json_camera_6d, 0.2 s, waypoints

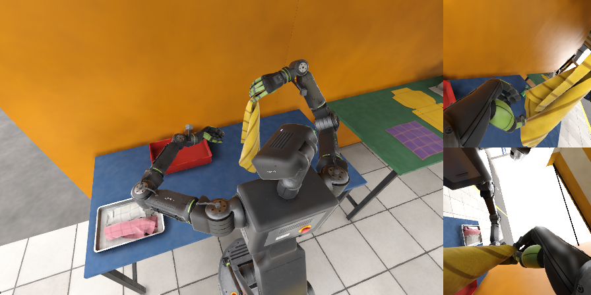R 143 -217 922, -73 40 56, -48 29 -83, 0, tips 14 49 123, 23 54 126, 1 50 127, -12 47 122, -28 49 109. L -3 -52 1097, 94 32 15, -14 74 -66, 33, tips 15 -23 125, 21 -71 125, 4 -71 125, -12 -71 122, -27 -74 109. Base. Camera 1909, -2 -67 -74
{"right": {"position": [0.143, -0.217, 0.922], "rotation": [0.496, 0.868, 0.021, -0.477, 0.292, -0.829], "gripper": 0.000, "thumb": [0.014, 0.049, 0.123], "index": [0.023, 0.054, 0.126], "middle": [0.001, 0.050, 0.127], "ring": [-0.012, 0.047, 0.122], "little": [-0.028, 0.049, 0.109]}, "left": {"position": [-0.003, -0.052, 1.097], "rotation": [0.320, -0.597, -0.735, -0.142, 0.737, -0.661], "gripper": 0.033, "thumb": [0.015, -0.023, 0.125], "index": [0.021, -0.071, 0.125], "middle": [0.004, -0.071, 0.125], "ring": [-0.012, -0.071, 0.122], "little": [-0.027, -0.074, 0.109]}, "base": [0.000, 0.000, 0.000]}

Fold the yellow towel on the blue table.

{"right": {"position": [0.144, -0.217, 0.922], "rotation": [0.490, 0.871, 0.017, -0.485, 0.289, -0.825], "gripper": 0.000, "thumb": [0.020, 0.078, 0.105], "index": [0.019, 0.032, 0.116], "middle": [0.005, 0.037, 0.119], "ring": [-0.012, 0.048, 0.122], "little": [-0.028, 0.050, 0.109]}, "left": {"position": [-0.003, -0.052, 1.096], "rotation": [0.322, -0.602, -0.731, -0.123, 0.739, -0.662], "gripper": 0.033, "thumb": [0.015, -0.023, 0.124], "index": [0.021, -0.071, 0.126], "middle": [0.004, -0.071, 0.125], "ring": [-0.013, -0.071, 0.122], "little": [-0.027, -0.073, 0.109]}, "base": [0.000, 0.000, 0.000]}
